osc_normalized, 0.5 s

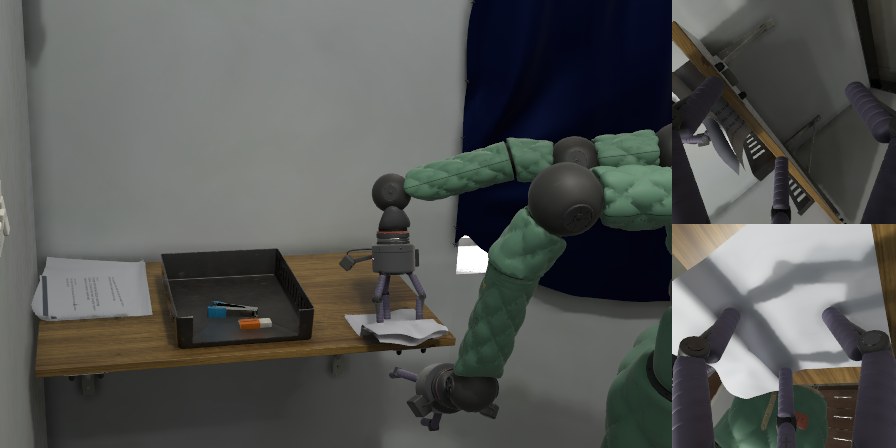R 594 92 871, -21 21 -96, 72 -63 -29, 79. L 477 216 809, 62 -63 -47, -33 33 -88, 102. Camera -119 1610 1591, 47 -83 -30, -86 -50 4

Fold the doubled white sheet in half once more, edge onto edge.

[-0.040, 0.048, -0.043, -0.131, -0.137, -0.060, -0.81, 0.000, 0.000, 0.000, 0.000, 0.000, 0.000, -1.00]
